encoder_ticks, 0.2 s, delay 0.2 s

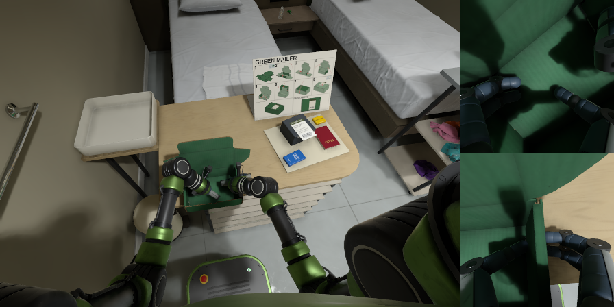R joints -10 -16 105 42 -55 73, 483 -104 19, 58 -1 -81, -1 -100 0, 19, tips 0 -20 128, 12 16 129, -12 15 129. L joints -16 2 92 39 -99 61, 459 29 7, 22 -14 -96, -69 -72 -5, 48, tips 0 34 130, 12 -31 130, -12 -31 131. Torso joints 693. Base. Head -10 58. Camera 97 -11 864, 52 -9 -85, -17 -98 0
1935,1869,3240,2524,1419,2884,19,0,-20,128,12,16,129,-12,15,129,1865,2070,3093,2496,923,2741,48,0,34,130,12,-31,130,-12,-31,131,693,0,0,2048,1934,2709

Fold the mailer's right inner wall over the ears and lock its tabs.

1940,1869,3248,2523,1411,2885,0,0,-5,121,12,5,125,-12,7,126,1854,2064,3078,2474,950,2736,57,0,43,135,12,-31,130,-12,-31,131,692,0,0,2048,1936,2709
